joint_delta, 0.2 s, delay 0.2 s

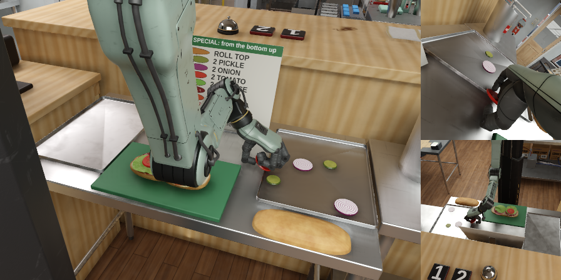R joints -30 14 77 -39 -93 91, 572 133 3, 2 -4 -100, 46 -89 4, 26, tips 22 25 129, 22 86 130, 8 53 90, -13 48 80. Torso joints 787. Base. Camera -118 -299 609, 61 58 -54, 70 -71 4

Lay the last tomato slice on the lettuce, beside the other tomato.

R509498501500507494491t501505500i501492500m500500500r500499500 B500500500
